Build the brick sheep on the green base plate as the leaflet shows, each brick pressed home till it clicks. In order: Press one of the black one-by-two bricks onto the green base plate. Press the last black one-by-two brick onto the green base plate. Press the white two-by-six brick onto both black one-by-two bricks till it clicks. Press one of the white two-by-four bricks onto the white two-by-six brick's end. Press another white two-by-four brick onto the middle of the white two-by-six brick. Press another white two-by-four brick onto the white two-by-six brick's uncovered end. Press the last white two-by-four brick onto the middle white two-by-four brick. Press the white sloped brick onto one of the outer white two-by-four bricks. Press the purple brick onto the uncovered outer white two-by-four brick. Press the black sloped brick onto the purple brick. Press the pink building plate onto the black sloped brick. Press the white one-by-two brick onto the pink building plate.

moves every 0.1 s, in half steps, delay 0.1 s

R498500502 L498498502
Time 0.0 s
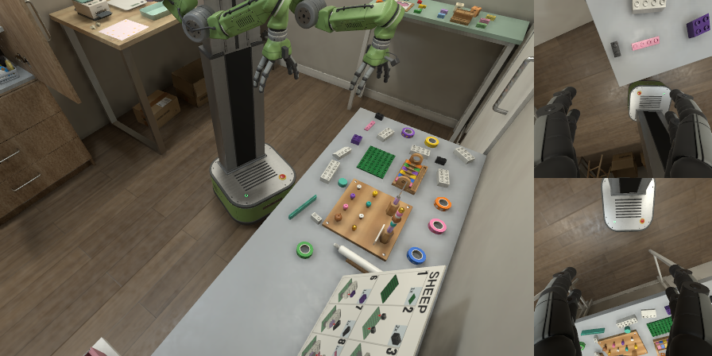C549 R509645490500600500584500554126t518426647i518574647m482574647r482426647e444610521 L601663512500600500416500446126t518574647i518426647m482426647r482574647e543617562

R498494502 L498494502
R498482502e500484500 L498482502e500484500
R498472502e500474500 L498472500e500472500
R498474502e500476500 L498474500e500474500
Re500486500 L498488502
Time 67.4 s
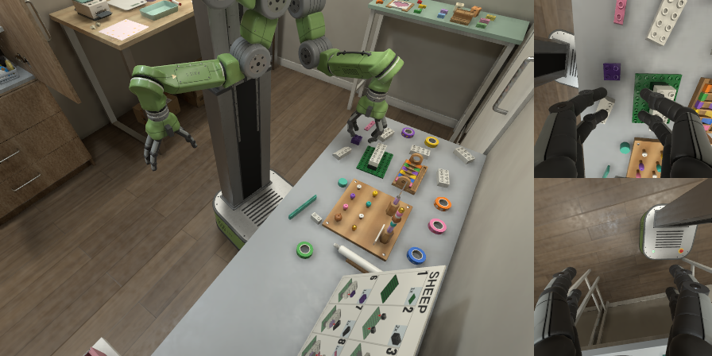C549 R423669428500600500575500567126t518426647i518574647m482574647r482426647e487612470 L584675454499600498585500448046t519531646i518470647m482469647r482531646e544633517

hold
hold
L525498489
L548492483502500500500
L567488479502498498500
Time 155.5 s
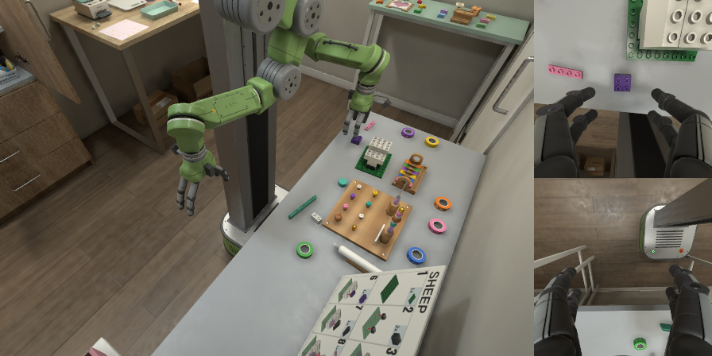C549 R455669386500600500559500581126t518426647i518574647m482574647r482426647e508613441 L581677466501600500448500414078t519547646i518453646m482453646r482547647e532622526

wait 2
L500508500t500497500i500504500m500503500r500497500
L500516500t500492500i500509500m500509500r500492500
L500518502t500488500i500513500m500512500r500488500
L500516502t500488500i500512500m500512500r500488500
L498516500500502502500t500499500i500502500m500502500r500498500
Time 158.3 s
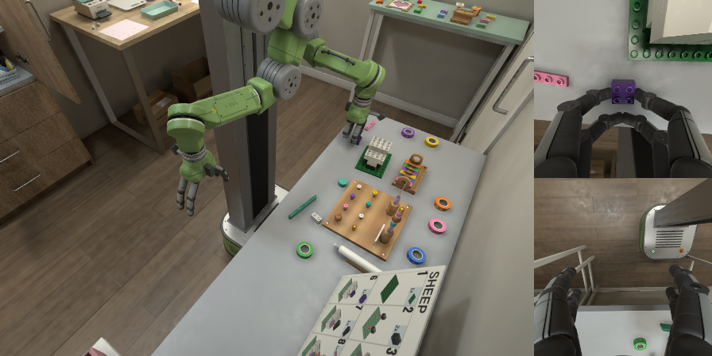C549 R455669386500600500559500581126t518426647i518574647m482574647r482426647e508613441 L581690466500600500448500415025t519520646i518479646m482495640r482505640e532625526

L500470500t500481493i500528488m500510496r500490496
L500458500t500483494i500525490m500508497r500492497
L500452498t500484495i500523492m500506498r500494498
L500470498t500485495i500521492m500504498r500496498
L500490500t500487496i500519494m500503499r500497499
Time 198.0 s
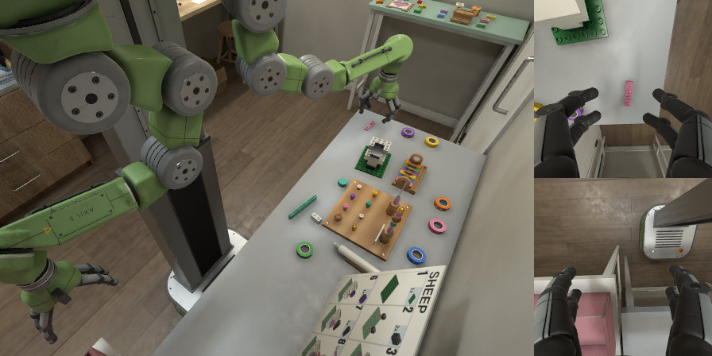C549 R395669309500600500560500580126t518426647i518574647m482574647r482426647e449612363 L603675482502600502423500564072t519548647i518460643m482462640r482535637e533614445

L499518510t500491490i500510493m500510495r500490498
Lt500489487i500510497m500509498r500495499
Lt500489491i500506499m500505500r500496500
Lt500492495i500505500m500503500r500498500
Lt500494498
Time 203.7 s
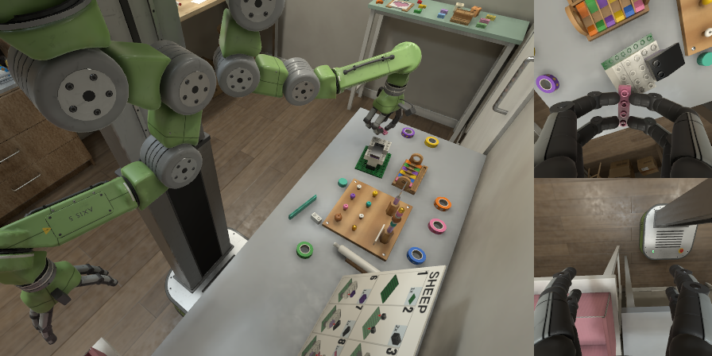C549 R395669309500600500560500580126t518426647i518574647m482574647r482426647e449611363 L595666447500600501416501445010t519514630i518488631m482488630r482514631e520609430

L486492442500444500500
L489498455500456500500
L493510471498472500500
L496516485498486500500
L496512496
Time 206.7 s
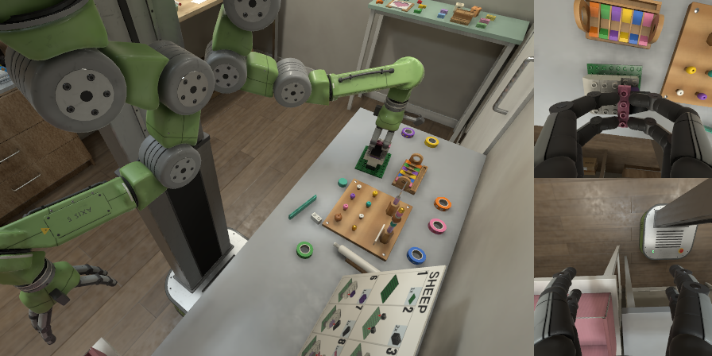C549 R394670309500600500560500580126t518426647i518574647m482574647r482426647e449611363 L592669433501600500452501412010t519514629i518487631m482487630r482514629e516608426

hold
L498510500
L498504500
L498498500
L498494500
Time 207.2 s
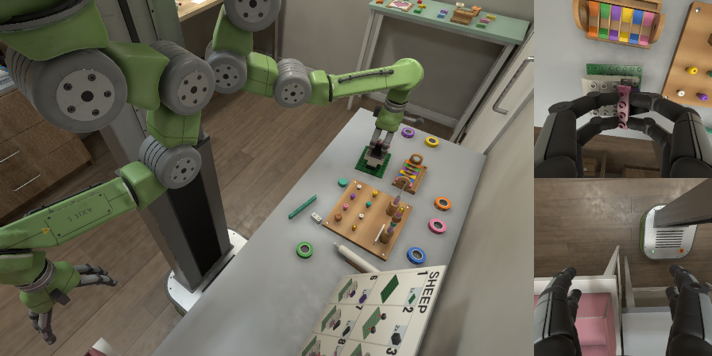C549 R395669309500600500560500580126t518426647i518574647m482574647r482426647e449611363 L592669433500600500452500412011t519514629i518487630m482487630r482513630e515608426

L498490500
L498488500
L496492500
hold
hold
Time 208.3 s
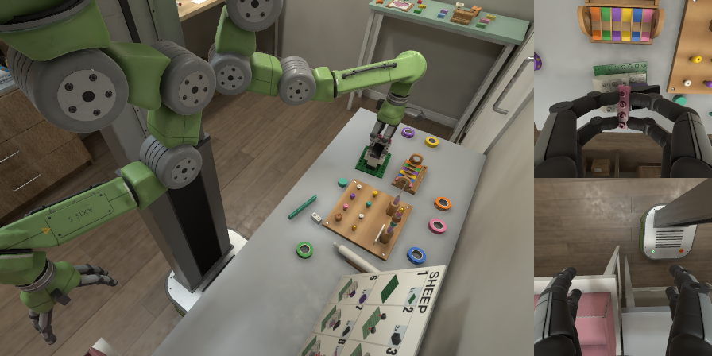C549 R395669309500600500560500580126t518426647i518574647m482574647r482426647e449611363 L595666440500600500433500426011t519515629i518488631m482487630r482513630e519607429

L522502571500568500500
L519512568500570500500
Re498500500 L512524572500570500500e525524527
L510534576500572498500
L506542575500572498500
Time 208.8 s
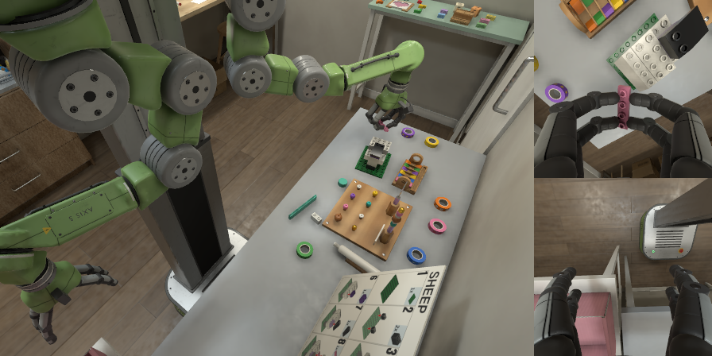C549 R395669309500600500560500580126t518426647i518574647m482574647r482426647e449611363 L601672460499600499401499484011t519515629i518488631m482487630r482513630e528612436

L504548573502572498500
L503548567502572498500
L502544559502570498500
L501540548500564498500
L500538538500556498500
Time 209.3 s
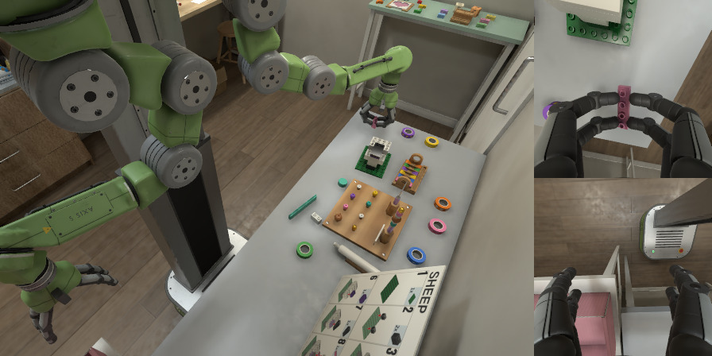C549 R395669309500600500560500580126t518426647i518574647m482574647r482426647e449611363 L602684478499600499412500547011t519515629i518488631m482487630r482513630e533615445

L499534526502542498500
L498530516502528498500
L499516508t500496500i500511493r500491496
hold
hold
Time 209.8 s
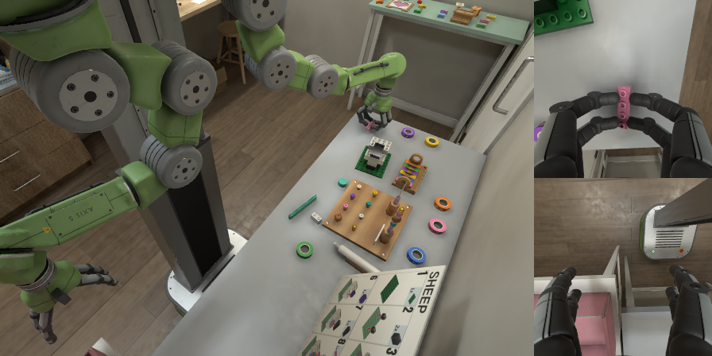C549 R395669309500600500560500580126t518426647i518574647m482574647r482426647e449611363 L603691483500600500425500566011t519515631i518488631m482488630r482513631e535616447

hold
hold
hold
L498508500500502500500
L498516500
L496516498
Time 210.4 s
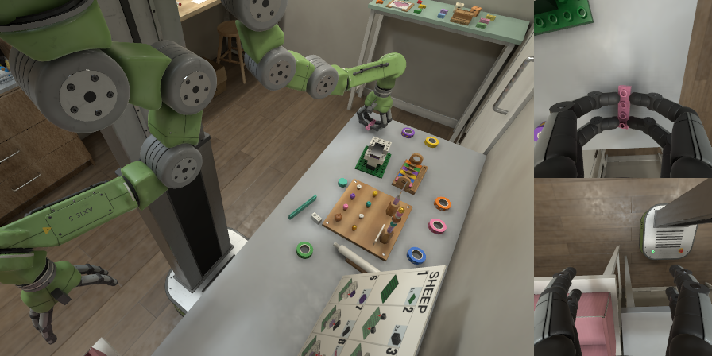C549 R395669309500600500560500580126t518426647i518574647m482574647r482426647e449611363 L603692482500600500425500566011t519515631i518488631m482488630r482513631e535616447

L496512498t500495497r500489494
hold
hold
hold
Lt500496498i500508495m500508495r500492496
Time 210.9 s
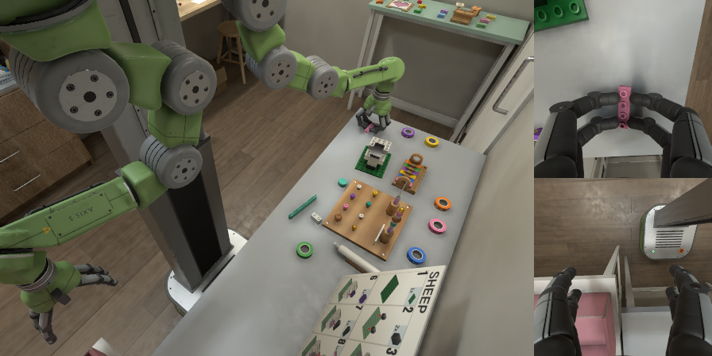C549 R395669309500600500560500580126t518426647i518574647m482574647r482426647e449611363 L602694482500600500425500566011t519515631i518488630m482488630r482513631e535617447

Lt500499500i500503499m500503499r500497499
Lt500501500i500499500m500499500r500501500
Lt500502500r500501500
Lt500503500i500498500m500498500r500502500
Lt500503500i500497500m500497500r500503500
Lt500505500i500492500m500494500r500506500
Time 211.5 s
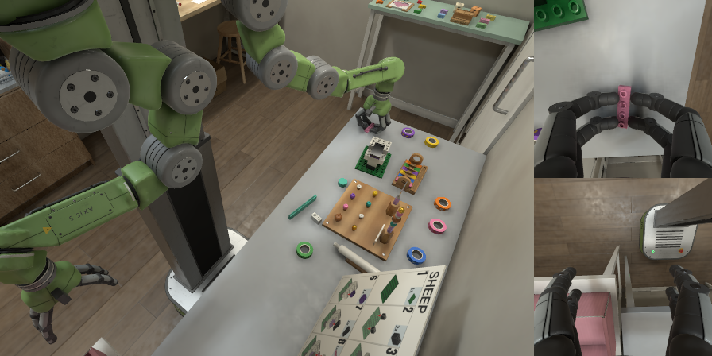C549 R395669309500600500560500580126t518426647i518574647m482574647r482426647e449611363 L602695482500600500425500566015t519517631i518487630m482486630r482515631e535617447

Lt500507500i500490500m500491500r500508500
Lt500505500
hold
hold
Li500499500m500499500
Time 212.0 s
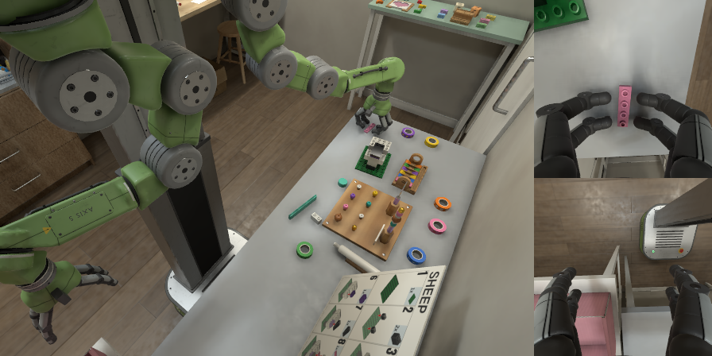C549 R395669309500600500560500580126t518426647i518574647m482574647r482426647e449611363 L602695482500600500425500566031t519524631i518477631m482477630r482523631e535617447

hold
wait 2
L498498502500504500500t500494500i500505500m500505500r500494499
L496500502500508500500
Li500505500
L498500500t500498500i500505500m500505500r500495500
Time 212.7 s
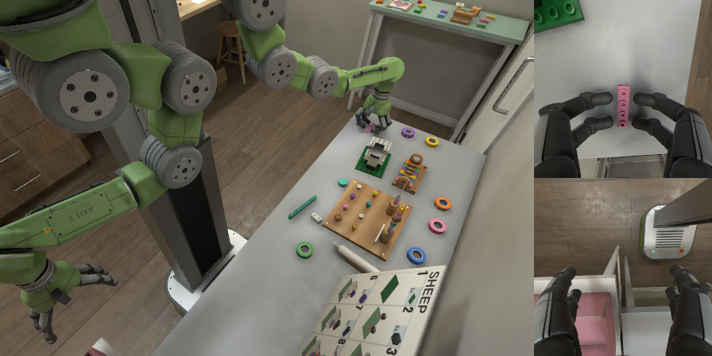C549 R395669309500600500560500580126t518426647i518574647m482574647r482426647e449611363 L602695483500600500428500569022t519519631i518481631m482481630r482519630e535617447

L498500500t500498500i500505500r500495500
L498502500t500498500i500505500m500505500r500495500
Lt500497500i500505500m500505500r500495500
Lt500496500i500505500m500505500r500495500
Lt500496500i500502500m500499500r500501500
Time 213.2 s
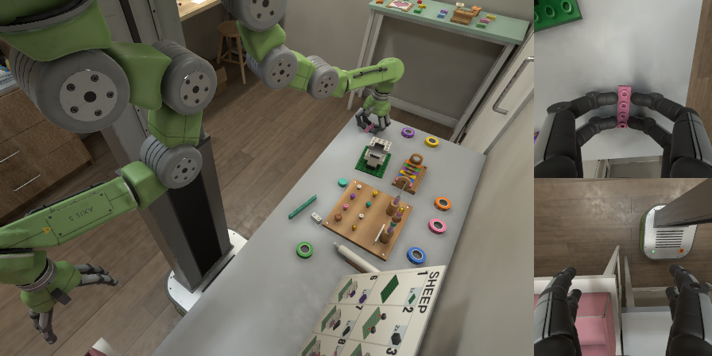C549 R395669309500600500560500580126t518426647i518574647m482574647r482426647e449611363 L602695483500600500428500569013t519516631i518487631m482486631r482514631e535617447

L496494498t500500499i500502499m500502499r500498499
L498484498t500498498i500506497m500506497r500493497
L498470500r500493497
L498456500t500497498i500506497m500507497r500493496
L496450500t500496498i500507497r500491496
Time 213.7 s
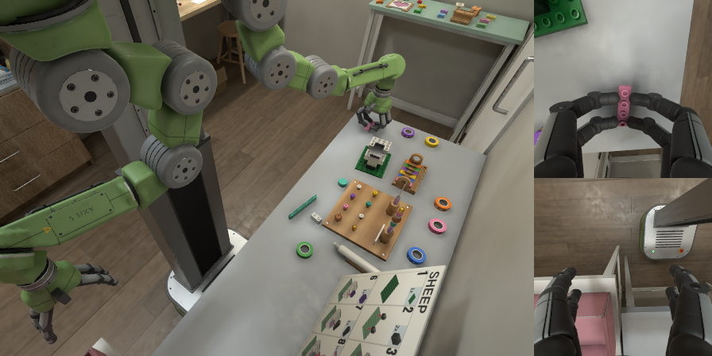C549 R395669309500600500560500580126t518426647i518574647m482574647r482426647e449611363 L602691483500600500428500569010t519515630i518488631m482487630r482513631e535616447

L498466500i500508496m500508496r500490495
L498488500t500495497i500509495m500509495
Li500510495m500510495r500489494
Lt500494497i500511494m500511494r500488493
L498496498500498500500
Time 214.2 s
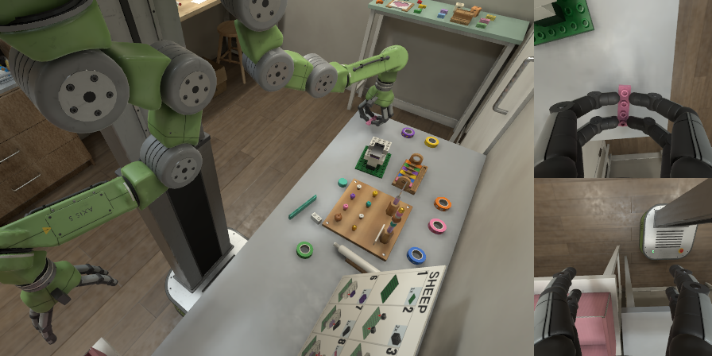C549 R395669309500600500560500580126t518426647i518574647m482574647r482426647e449611363 L602685483500600500428500569010t519514630i518488631m482487631r482513631e534615447

L495482487500488500500
L493468475500474500500
L490462463500458500500
L487462452500446500500
L486464446500438500500
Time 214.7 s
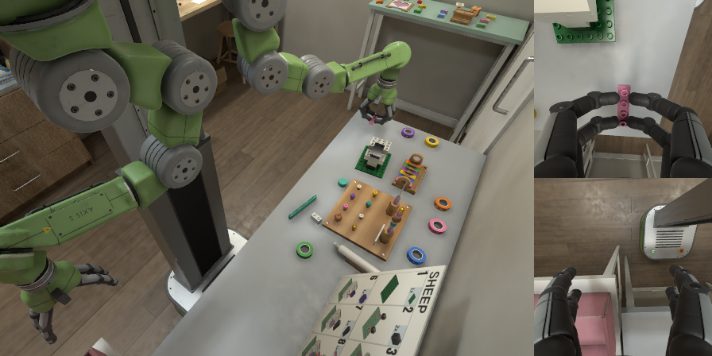C549 R395669309500600500560500580126t518426647i518574647m482574647r482426647e449611363 L600678475500600500410500544010t519514630i518488631m482487631r482513631e530614442

L486464440500434502500
L487464438500432502500
L487464436498432500500
L485468434498432500500e477492473
L483474434500430502500
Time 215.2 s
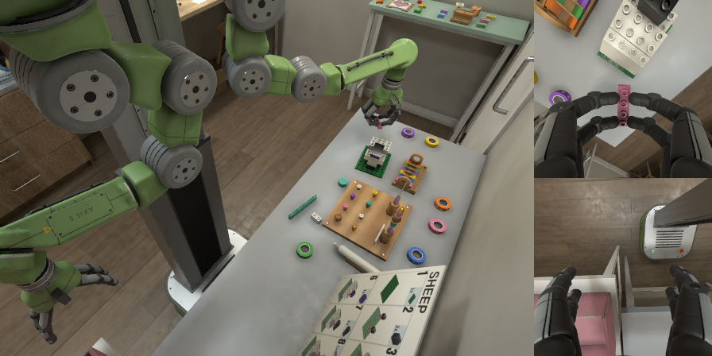C549 R395669309500600500560500580126t518426647i518574647m482574647r482426647e450611363 L597668458500600500402500482010t519514630i518488631m482487631r482513631e523611434

L485480432500430502500
L485484432498432500500
L485488434498434500500
L485490436500434500500
L486492444500442500500
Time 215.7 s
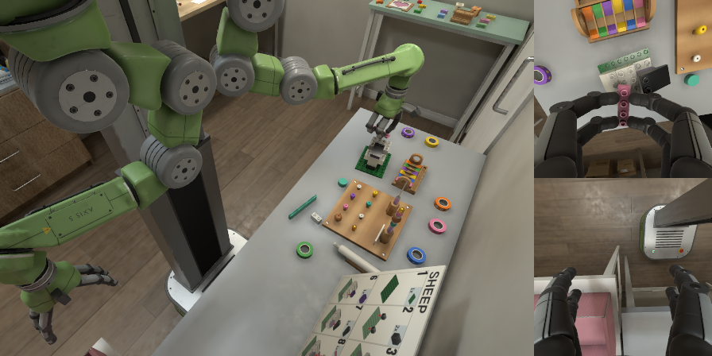C549 R395669309500600500560500580126t518426647i518574647m482574647r482426647e449611363 L594665441500600500428500431010t519514630i518488631m482487631r482513631e518608429

L489500455498454500500
L493510471498470500500
L496516485498484500500
L497512494
hold
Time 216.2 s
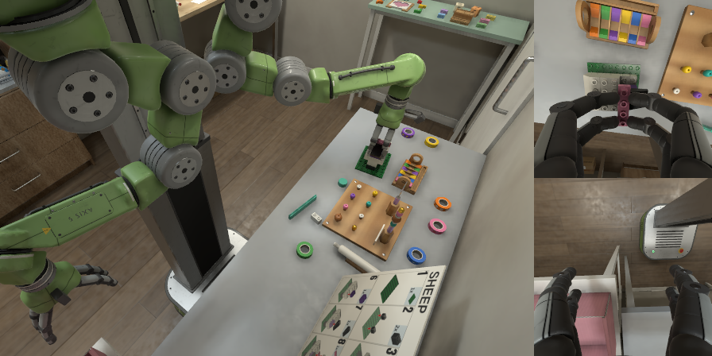C549 R395669309500600500560500580126t518426647i518574647m482574647r482426647e449611363 L592667432500600500453500412010t519514630i518488631m482487631r482513631e515607426

L498500502500500500500
hold
L498498500
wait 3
L500500500500502500500
L500502500500504500500
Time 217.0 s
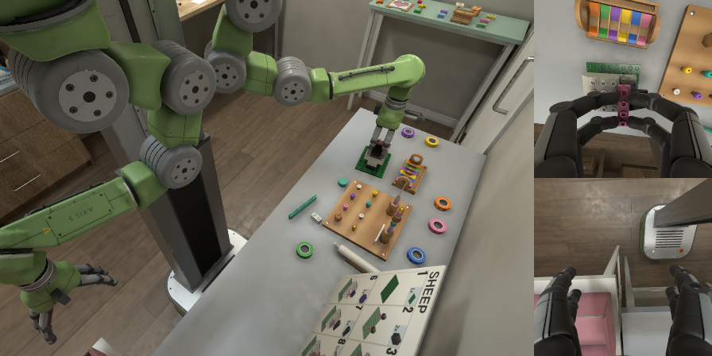C549 R395669309500600500560500580126t518426647i518574647m482574647r482426647e449611363 L592667432500600500453500412010t519514630i518488631m482487631r482513631e515607426

L498504500
hold
L498502500
hold
L498502500
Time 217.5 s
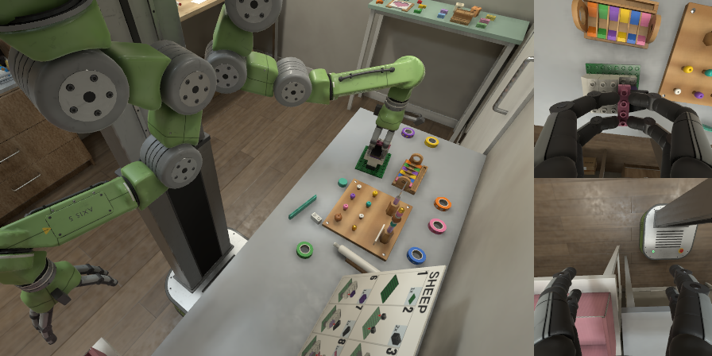C549 R395669309500600500560500580126t518426647i518574647m482574647r482426647e449611363 L592668432500600500452500413010t519514630i518488631m482487631r482513631e515607426

hold
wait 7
L498498502
L498496502t500495497i500512493r500487492
hold
hold
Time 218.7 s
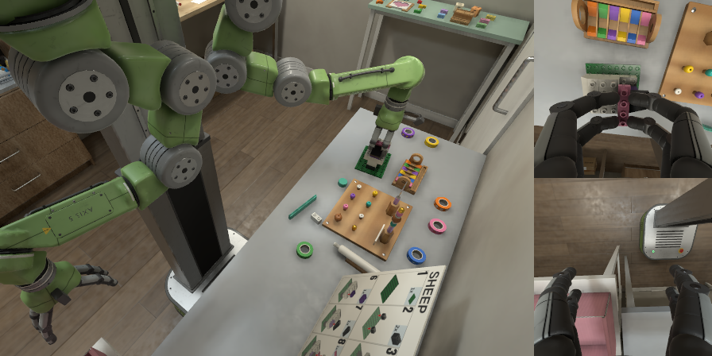C549 R395669309500600500560500580126t518426647i518574647m482574647r482426647e449611363 L592668432500600500451500413010t519514630i518488631m482487631r482513631e515607426

hold
L498500500
L498502500
L498502500
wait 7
L498502500
L500506500
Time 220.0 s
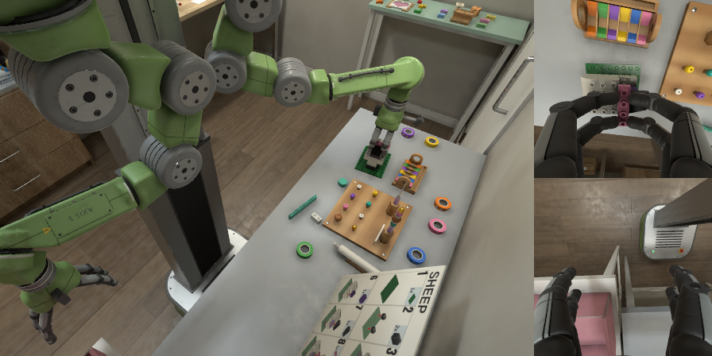C549 R395669309500600500560500580126t518426647i518574647m482574647r482426647e449611363 L592668432500600500452500413010t519514630i518488631m482487631r482513631e515607426

L500508500
L498508500
L498508500
L498510500
hold
L498510500
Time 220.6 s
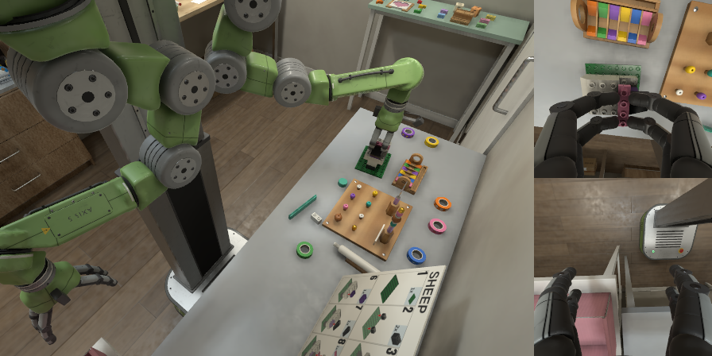C549 R395670309500600500560500580126t518426647i518574647m482574647r482426647e449611363 L592669432500600500451500413010t519514630i518488631m482487630r482514631e515608426

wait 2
L498512500
hold
L498508500
L498504500
L498500500
L498496500
L498492500
L498488500
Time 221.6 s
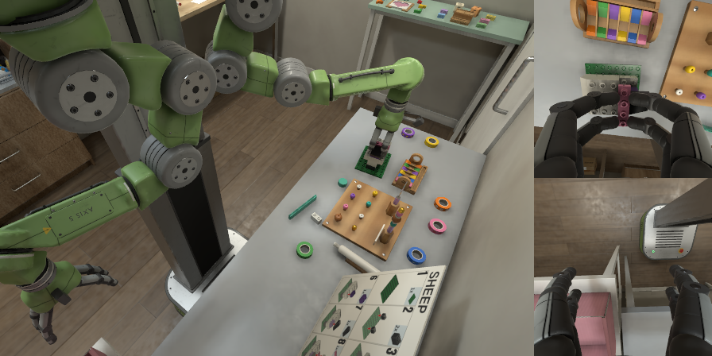C549 R395669309500600500560500580126t518426647i518574647m482574647r482426647e449611363 L592669432500600500451500413010t519514630i518488631m482488630r482514631e515607426

hold
hold
hold
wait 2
L498502500t500498499i500506496m500505497r500493496
L498504500t500501500i500501500m500501500r500499500
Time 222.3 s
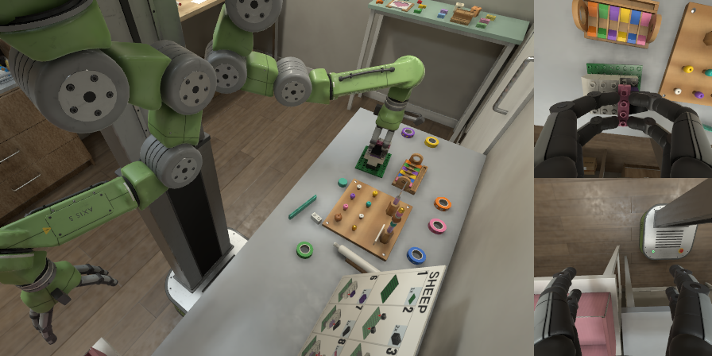C549 R395669309500600500560500580126t518426647i518574647m482574647r482426647e449611363 L592668432500600500452499413010t519514630i518488631m482487630r482514631e515607426

L498504500i500499500m500499500r500501500
Lt500502500i500498500m500498500r500502500
Lt500503500i500497500m500497500r500503500
L498498500t500507500i500491500m500492500r500507500
L498496500t500507500i500490500m500491500r500508500
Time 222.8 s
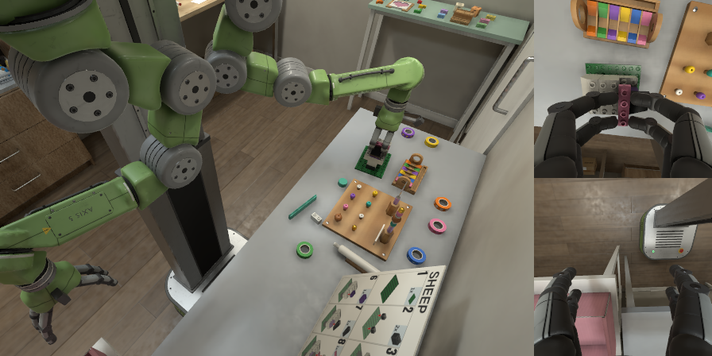C549 R395669309500600500560500580126t518426647i518574647m482574647r482426647e449611363 L592669432500600500452500413018t519518630i518484631m482484631r482517631e515607426

hold
L498494500
L498490500
L496474500
L490458497e496494500
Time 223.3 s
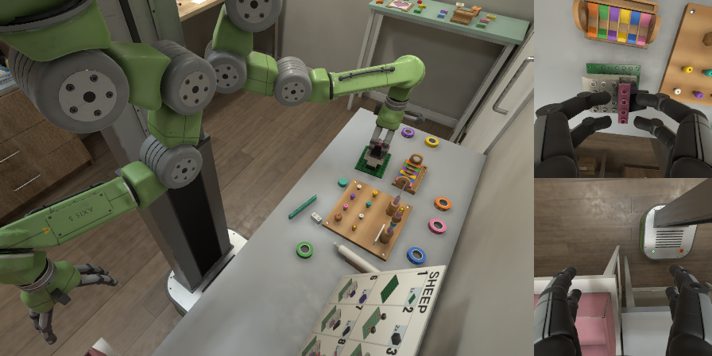C549 R395669309500600500560500580126t518426647i518574647m482574647r482426647e449611363 L592667432500600500451500413031t519523630i518477631m482477631r482523631e515607426

L481452488e486502496
Re500502500 L474458483e482508496
L479474490e488504497
hold
hold
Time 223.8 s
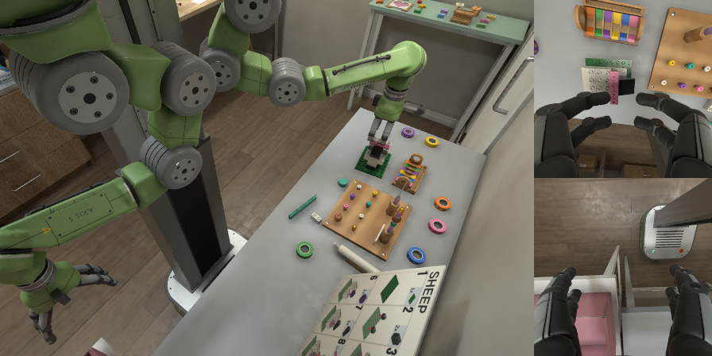C549 R395669309500600500560500580126t518426647i518574647m482574647r482426647e449612363 L587657430500600500451500413031t519523630i518477631m482477631r482523631e511607426

hold
L500500500
Lt500500501
Lt500506506i500495505m500494506r500506505
Lt500518514i500479515m500479515r500521515
Lt500533516i500461516m500461516r500539516
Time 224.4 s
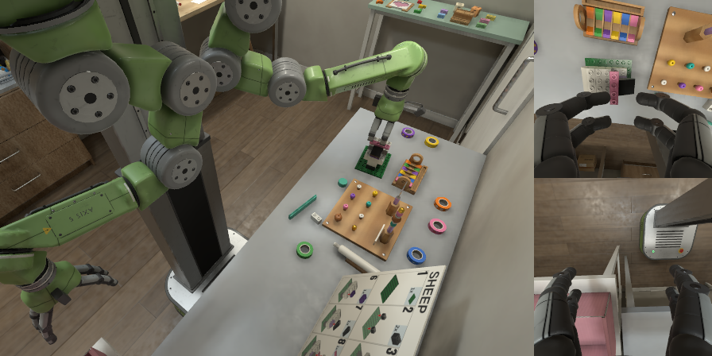C549 R395669309500600500560500580126t518426647i518574647m482574647r482426647e449612363 L588657430500600500451500413038t519527635i518473634m482473634r482527634e512607426

Lt500540510i500458509m500458509r500542509
hold
Lt500517498i500487498m500486498r500514498
Li500496499
hold
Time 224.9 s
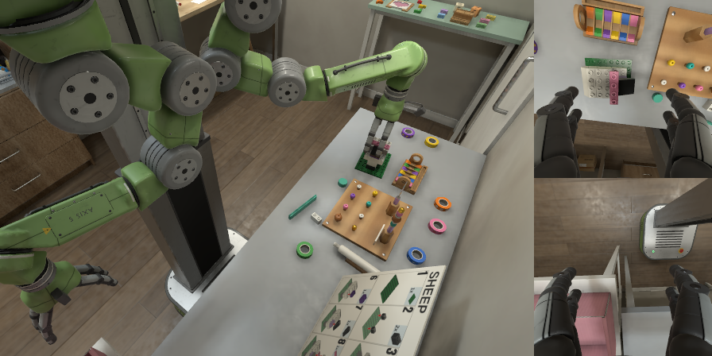C549 R395669309500600500560500580126t518426647i518574647m482574647r482426647e449612363 L588657430500600500451500413126t519571648i518428647m482428647r482572647e512607426

Li500499500m500499500
Re500498500 Le504516500
Re500496500 Le506530501
Re500498500 Le508532501
Re498500500 Le508532501
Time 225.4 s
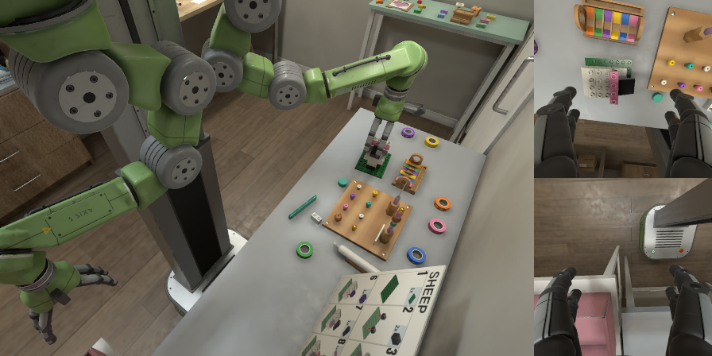C549 R395669309500600500560500580126t518426647i518574647m482574647r482426647e449611363 L587657430500600500451500413126t519574646i518426647m482426646r482574646e512610426

L496498498502500500500t500496500i500503500m500504500r500496500e504524498
L484490482504504502500t500490500i500509500m500509500r500491500e495506493
L470486464507508507500t500488500i500511500m500512500r500488500e487496489
L454494445511512509500t500490500i500511500m500511500r500488500
L439510431515516514500t500493500i500511500m500511500r500488500
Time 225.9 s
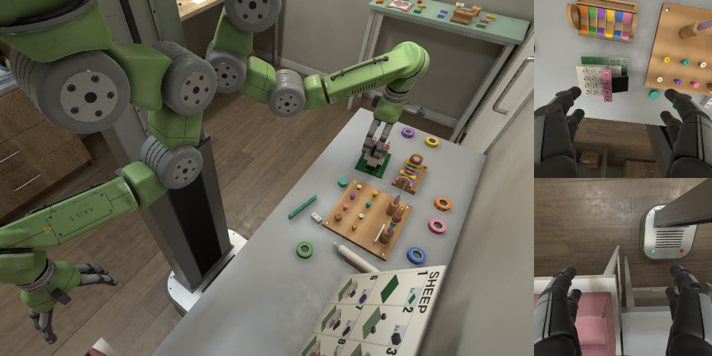C549 R395669309500600500560500580126t518426647i518574647m482574647r482426647e449611363 L583656424497600504448502415110t519563647i518436647m482437647r482563647e510614423

L434516422514518516500t500495500i500511500m500511500r500488500
L432520422514518516500t500495500i500511500m500511500r500488500
L430524422514518516500t500494500i500511500m500511500r500488500
L428528426512520517500t500493500i500511500m500511500r500488500
L425530429510518517500t500492500i500511500m500511500r500488500e487492491
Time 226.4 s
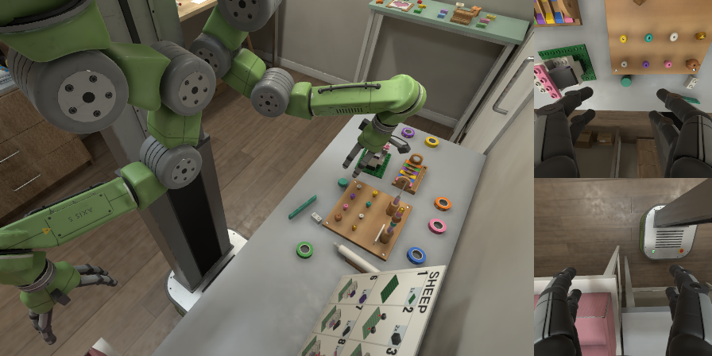C549 R395669309500600500560500580126t518426647i518574647m482574647r482426647e449612363 L566660406487597519435506424087t519554647i518451647m482452647r482547647e503611420

Re500502500 L423532431506514515500t500491500i500511500m500512500r500488500e487494492
L419534435501510510500t500491500i500512500m500512500r500488500
L418534439495506506500t500491500i500512500m500512500r500488500
L425532447494502501500t500490500i500511500m500511500r500495500
L436532459492500501500t500488500i500506500m500506500r500495500
